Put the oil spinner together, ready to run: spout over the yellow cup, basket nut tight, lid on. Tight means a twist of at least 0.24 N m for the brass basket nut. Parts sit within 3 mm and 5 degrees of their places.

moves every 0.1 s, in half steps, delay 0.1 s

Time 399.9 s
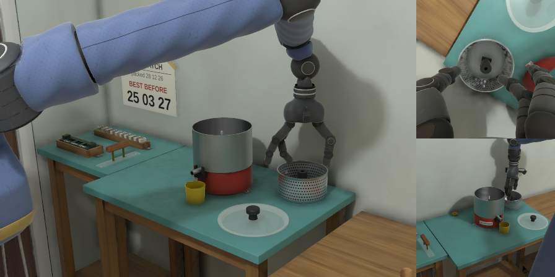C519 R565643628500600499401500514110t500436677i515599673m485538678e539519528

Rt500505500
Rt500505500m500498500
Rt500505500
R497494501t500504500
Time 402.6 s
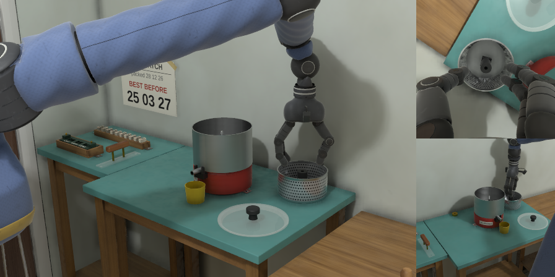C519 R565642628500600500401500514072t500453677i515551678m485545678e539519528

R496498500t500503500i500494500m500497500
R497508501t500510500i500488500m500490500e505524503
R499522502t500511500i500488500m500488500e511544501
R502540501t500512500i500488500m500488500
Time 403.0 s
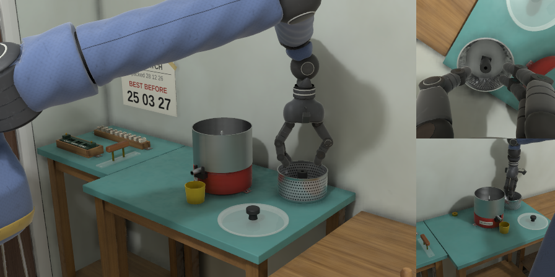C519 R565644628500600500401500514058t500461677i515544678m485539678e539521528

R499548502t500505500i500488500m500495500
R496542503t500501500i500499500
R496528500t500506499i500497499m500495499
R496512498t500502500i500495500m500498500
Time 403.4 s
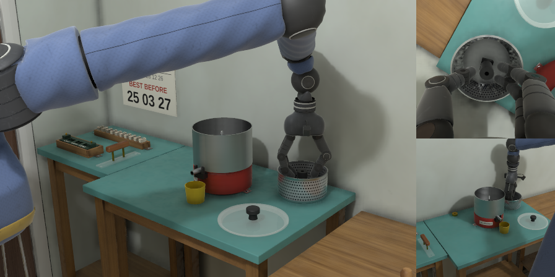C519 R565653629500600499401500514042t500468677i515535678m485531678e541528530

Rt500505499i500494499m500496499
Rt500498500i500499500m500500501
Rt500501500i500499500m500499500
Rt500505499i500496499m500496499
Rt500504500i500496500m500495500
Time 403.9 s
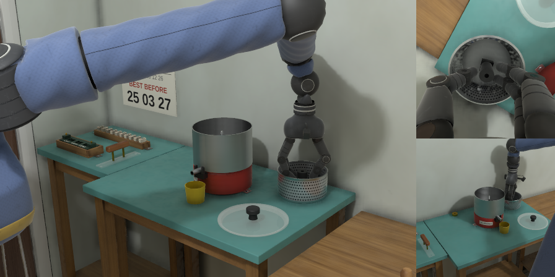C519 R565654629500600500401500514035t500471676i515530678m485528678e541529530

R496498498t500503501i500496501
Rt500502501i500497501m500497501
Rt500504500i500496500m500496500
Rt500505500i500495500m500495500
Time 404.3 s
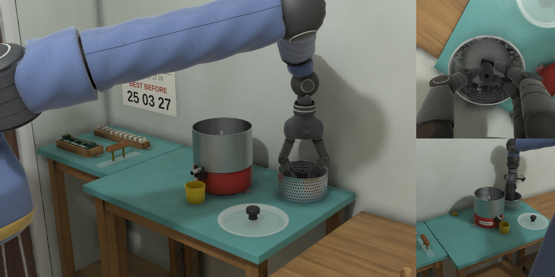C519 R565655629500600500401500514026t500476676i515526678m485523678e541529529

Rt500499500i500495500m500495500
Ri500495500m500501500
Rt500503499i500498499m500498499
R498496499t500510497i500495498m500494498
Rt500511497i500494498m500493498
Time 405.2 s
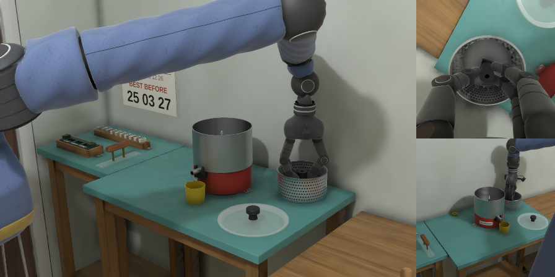C519 R565655629500600500401500514018t500479676i515520677m485519678e541529529

R497474501
R497450501500502500500
R497420501500506500500t500511496m500491497
R496398498500510500500e492458489
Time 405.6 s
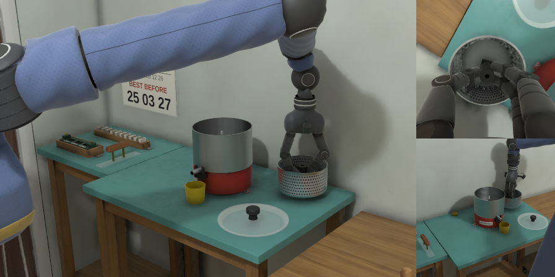C519 R565649629500600500401500515018t500479676i515520677m485519678e541527529

R497382501500512500500t500512495i500491497m500489496e488450492
R497378501500512500500t500514495i500490497m500488496e487450500
R491382505498512499500m500487496e485452504
R481384506498512499500t500514495e482450509
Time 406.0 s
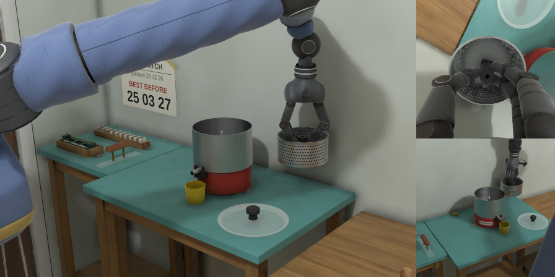C519 R565626628500600501403500523017t500480676i515520677m485519678e539517525

R457396515500512500500m500487495e474436516
R436412522500512500500e472438520
R412436530498510499500e475454528
R398462535497510501500e474458536
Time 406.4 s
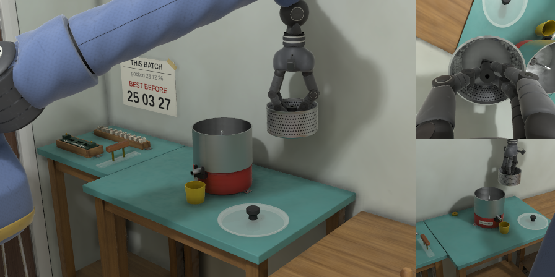C519 R555606632500600501405500531017t500480676i515520677m485519678e534504525

R392480539499512502500e475466537
R390488538500512500500e480480537
R389492537500512500500e486494538
R389494535501512503500e489500541
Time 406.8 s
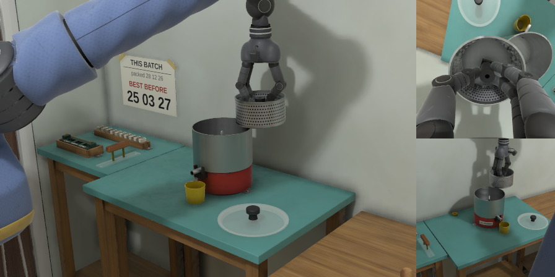C519 R533603640501600500408501539017t500480676i515520677m485519678e529496532

R393498537501510503500e488502543
R404504533500510500500e488504543
R425508526500508500500e491508536
R450512516501506503500e498512523
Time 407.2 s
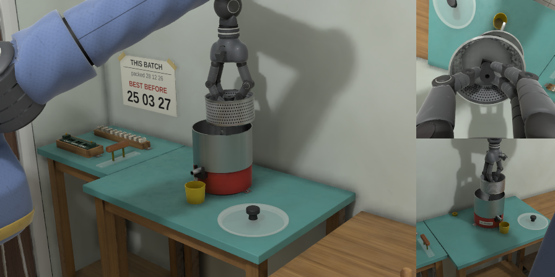C519 R513604647501600500411501546017t500480676i515520677m485519678e526495541

R477508506
hold
hold
R498512499501496503500
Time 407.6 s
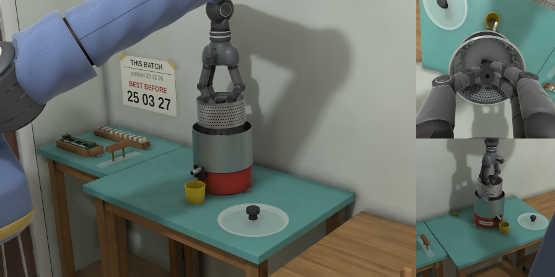C519 R509606649500600500412500548017t500480676i515520677m485519678e525496543

R498530499501492503500
R501544498501492503500
R498544499
R496534498
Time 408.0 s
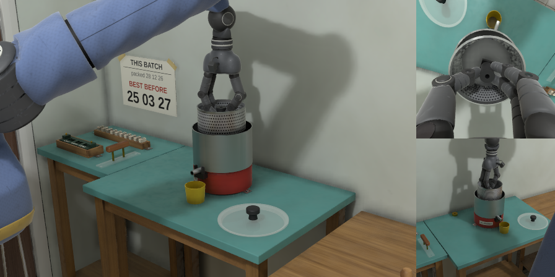C519 R509613649498600500410498544017t500480676i515520677m485519678e527500544

R496522498
R498518499
R498522499
R496536498e505522512
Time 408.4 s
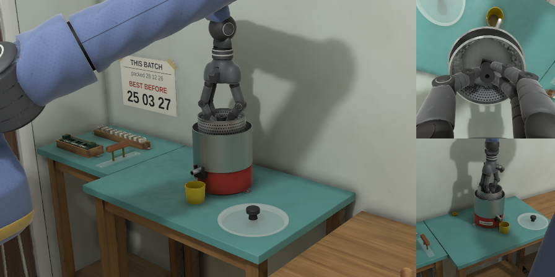C519 R509619649498600501410498544017t500480676i515520677m485519678e528504545

R496546498e505524512
R496540498
R498528499
R498518499
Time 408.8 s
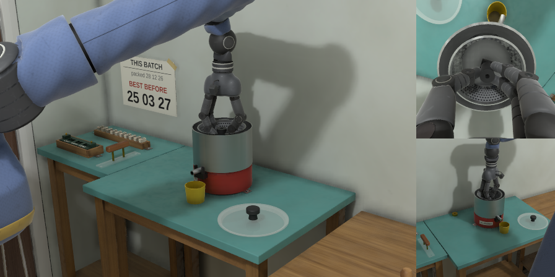C519 R509628649498600500410498544017t500480676i515519677m485519678e529508546

R496518498
R496516498
R498514499
R498508499
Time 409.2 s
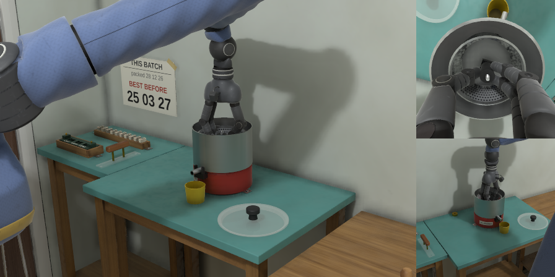C519 R509633649498600501410498544017t500480676i515519677m485519678e530511547

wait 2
Rt500511496i500493498m500490496
Rt500504499i500498500m500496499
Rt500499500i500501500m500501500
Rt500498500i500502500m500502500
R496500498t500497500i500503500m500503500
Rt500496500i500504500m500504500
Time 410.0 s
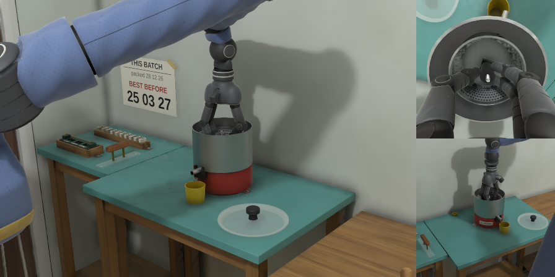C519 R509634649498600501410498544020t500478676i515521678m485521678e530511547

Rt500493500i500508500m500508500
Ri500505500
Rt500496500m500504500
hold
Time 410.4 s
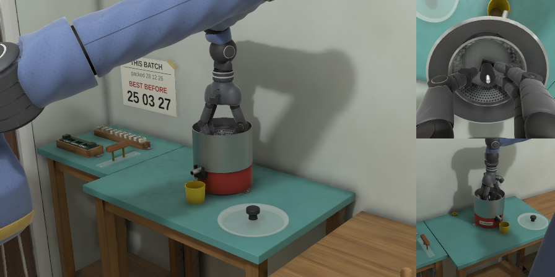C519 R509634649498600501410498544033t500472676i515528678m485528678e531512547

R497492501
R497476501
R497454501t500495500i500505500m500504500e493478496
R497426501501502498500t500492500i500509500m500508500e489464490
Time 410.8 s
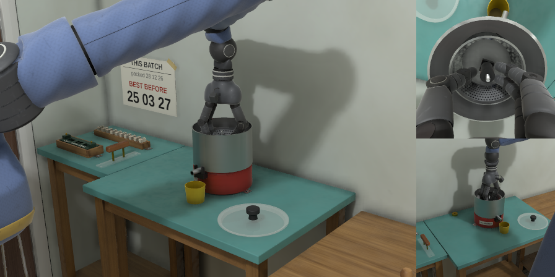C519 R509632649498600501410498544036t500470676i515528678m485529678e530511547

R496408509502504496500m500507500e486458491
R489420537504506497500e479468521
R484446574504508495500t500498500e468480556
R480476599505508494500e461494581
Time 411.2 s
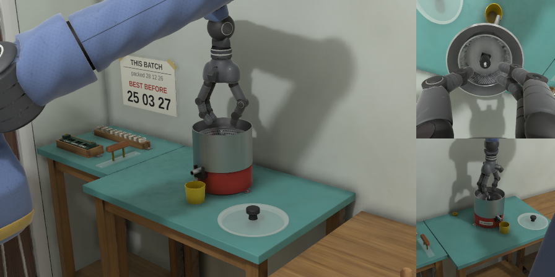C519 R508616652499600503411498546051t500463677i515536678m485536678e527502546

R479490608505508494500
R479496608507508495500
R479500608507508495500
R481516602508508493500
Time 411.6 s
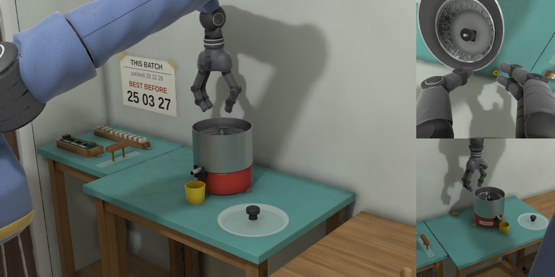C519 R505614674503600506414499551052t500462677i515537678m485536678e519502564

R482536596508508493500e460534583
R489564582507508495500e470548570
R494584562506506496500e483562558
R502602537e497572543
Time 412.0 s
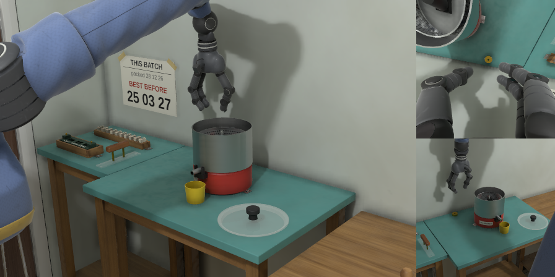C519 R502620694507599509417500556052t500462677i515537678m485536678e510508581

R506606521e503572530
R505606512e503570526
R505598507
R505574504
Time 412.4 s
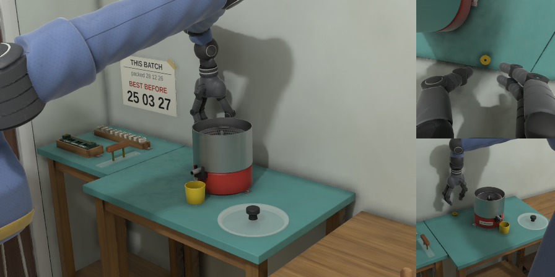C519 R503642701507599510418500557052t500462677i515537678m485536678e509521589

R503550504
R499522502
hold
R496498498
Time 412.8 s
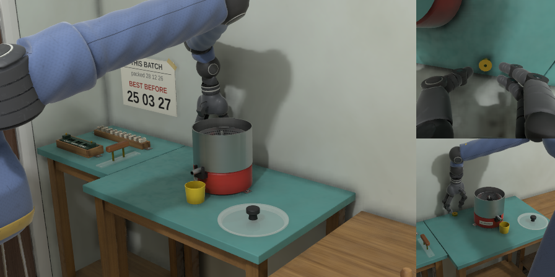C519 R505654702508599511418500557052t500462677i515537678m485536678e509529591

hold
R498498499
hold
hold
R498498499
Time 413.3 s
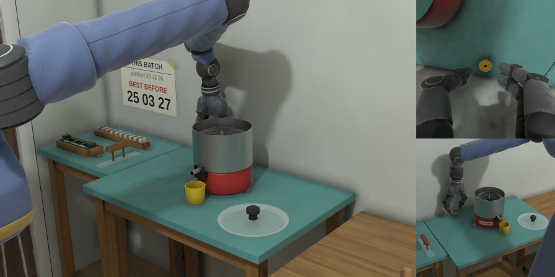C519 R505655702508599511418500557052t500462677i515537678m485536678e509529591

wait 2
R498496499
hold
R498506499t500505500i500495500m500495500
R501526498
R503540499i500495500
R504542502t500502500i500498500
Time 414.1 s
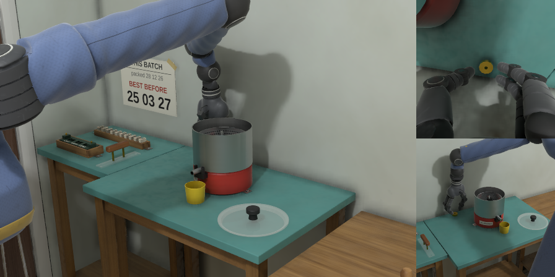C519 R505658701508599511418500557044t500466677i515533678m485533678e510531591

R499530502t500506499i500496499m500495499
Rt500501500i500499500m500499500
hold
Ri500501501
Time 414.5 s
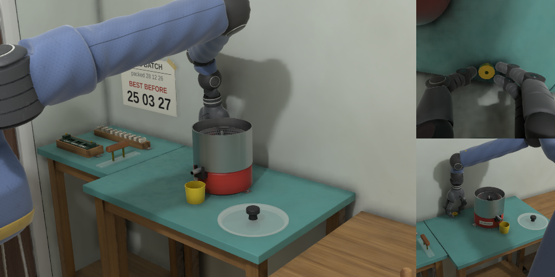C519 R506664702508599511418500557038t500469676i515530677m485530678e510535592

Rt500504500i500496500m500495500
hold
Rt500504500i500495500m500495500
Rt500504500i500495500m500495500
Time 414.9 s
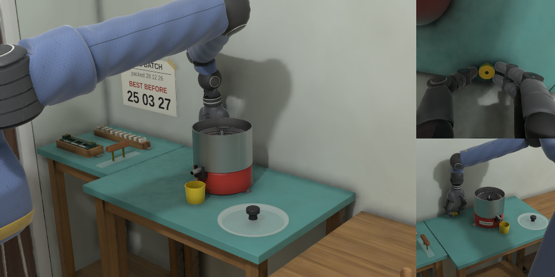C519 R506664702508599511418500557032t500472676i515528678m485526678e510535592

Rt500504500i500496500m500495500
Rt500501500i500495500m500495500
Rt500502499i500498499m500498499
Rt500508498i500495499m500495498
Rt500513495i500492497m500492496
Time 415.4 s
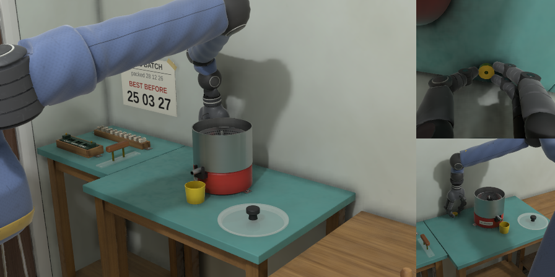C519 R506664702508599511418500557028t500473677i515524678m485523679e510535592

Rt500514495i500491497m500490497
Ri500490497m500489497
hold
hold
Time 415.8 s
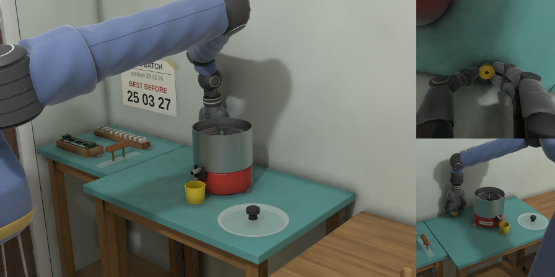C519 R506664702508599511418500557025t500476676i515524678m485522678e510535592

R496476498e495486502
R494452495
R490420493
R488402488500498500500
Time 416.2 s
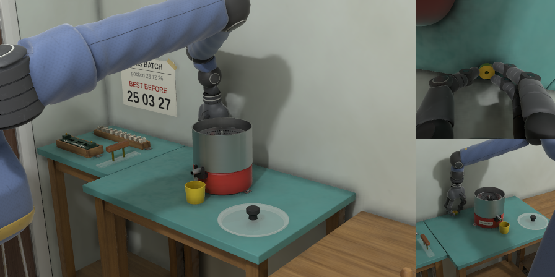C519 R505659702508599511418500557025t500476676i515524678m485522678e510531591

R488386488498488499500e496434480
R492388480496472500500e492428480
R492392476494448499500e491426478
R496402467491426500500e490426475
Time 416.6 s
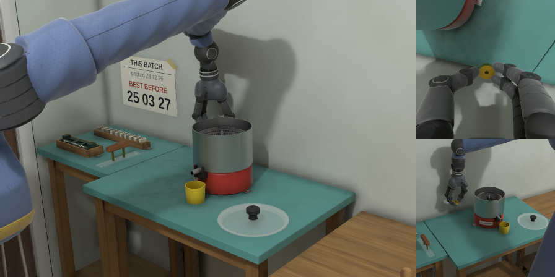C519 R503638699507599511413501549025t500476676i515524678m485522678e510517586

R497416461491414500500e489428472
R500430455491412500500
R501442452493410501500
R503450448494410504500
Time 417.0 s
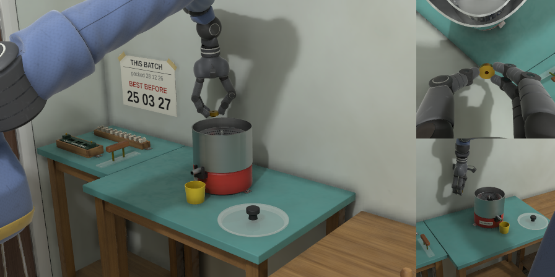C519 R503621690502600509400503494025t500476676i515524678m485522678e509501578

R506462443496410505500e498452463
R506470438496412503500e495452464
R507476435498412504500e499458462
R509482431499410506500e502464459
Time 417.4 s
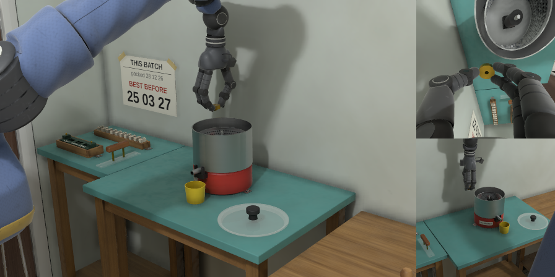C519 R504613679496600505424501435025t500476676i515524678m485522678e508490569

R511488427501412507500e503466457
R511492423502412505500e509474453
R512496417504416506500e538504441
R512504417503424508500e561540434
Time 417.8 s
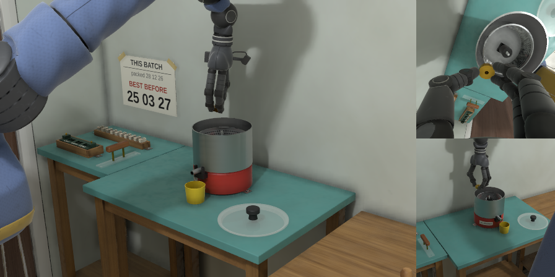C519 R507611663491600502479499402025t500476676i515524678m485522678e509481558

R510516434502444505500e560556449
R504524460500466504500e544552475
R499516484499484502500e522532495
hold
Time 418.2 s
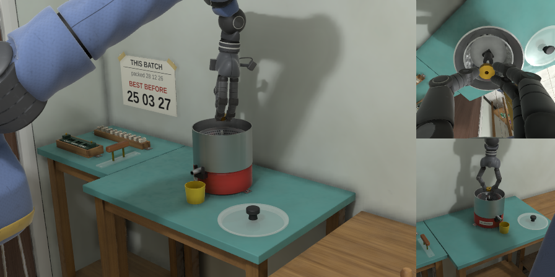C519 R509615650487599499520502402025t500476676i515524678m485522678e520489546

hold
hold
hold
hold
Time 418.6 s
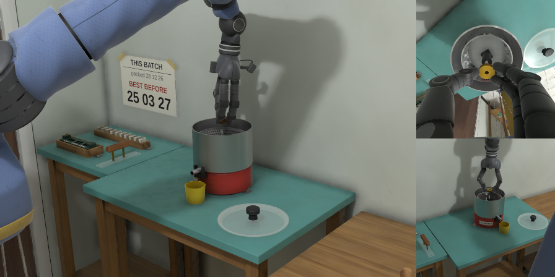C519 R509615649487599499522502403025t500476676i515524678m485522678e521490546

R496514500e513528504
R496526500e524550505
R496530500e527554504
R498522499e521542503
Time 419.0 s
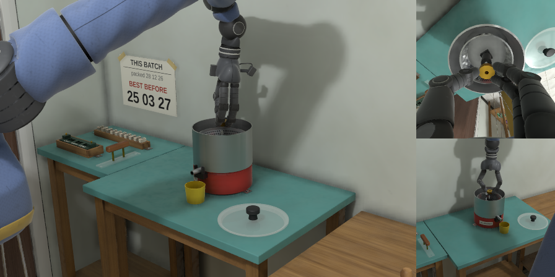C519 R509618649486599498522502403025t500476676i515524678m485522678e523495546

R496514500e516536503
R496512498e512530503
R496512498t500512497i500489497e509524504
R498512499e506516505
